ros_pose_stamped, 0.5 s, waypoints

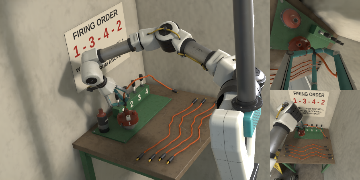R 646 -396 144, -10 -62 -78, -20 -75 62, 10, tips 0 -15 199, 11 1 199, -9 1 198. Base. Camera -255 1058 1125, 44 -76 -48, -89 -43 -13
pose: {position: {x: 0.6461, y: -0.3959, z: 0.1438}, orientation: {x: 0.937, y: -0.111, z: -0.013, w: 0.332}}
gripper: {position: 0.0104}
thumb: {thumb_x: 0.0000, thumb_y: -0.0146, thumb_z: 0.1987}
index: {index_x: 0.0113, index_y: 0.0011, index_z: 0.1990}
middle: {middle_x: -0.0087, middle_y: 0.0012, middle_z: 0.1983}
base: {forward: 0.0000, left: 0.0000, turn_left: 0.000}

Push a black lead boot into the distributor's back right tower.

pose: {position: {x: 0.6461, y: -0.3959, z: 0.1378}, orientation: {x: 0.937, y: -0.111, z: -0.015, w: 0.330}}
gripper: {position: 0.0000}
thumb: {thumb_x: 0.0000, thumb_y: -0.0074, thumb_z: 0.1967}
index: {index_x: -0.0051, index_y: -0.0069, index_z: 0.1921}
middle: {middle_x: 0.0061, middle_y: -0.0047, middle_z: 0.1923}
base: {forward: 0.0000, left: 0.0006, turn_left: 0.000}
